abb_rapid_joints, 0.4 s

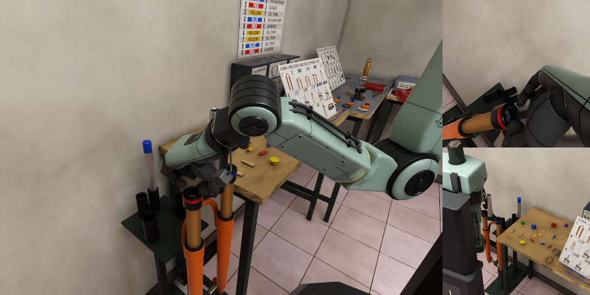R joints -37 5 115 -32 -93 21, 520 194 289, 3 -26 -97, 100 2 2, 18, tips 22 30 129, 23 81 131, 8 53 86, -13 49 76. Torso joints 679. Base. Camera 300 551 622, 35 -80 -48, -91 -42 3
MoveAbsJ [-36.8,5.2,115.4,-32.1,-93.2,21.1], vmax, fine, tool0;
g_MoveTo 17.6;
Set_thumb [22.0,30.4,128.9];
Set_index [22.9,81.1,131.1];
Set_middle [8.0,53.2,85.7];
Set_ring [-13.3,48.8,76.3];
Set_torso [679.0];
Set_base [0.0,0.0,0.0];

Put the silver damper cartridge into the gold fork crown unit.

MoveAbsJ [-36.8,5.4,115.7,-32.1,-93.6,20.9], vmax, fine, tool0;
g_MoveTo 16.4;
Set_thumb [21.7,30.6,128.9];
Set_index [22.9,81.2,131.0];
Set_middle [8.0,52.1,89.7];
Set_ring [-13.3,48.3,79.5];
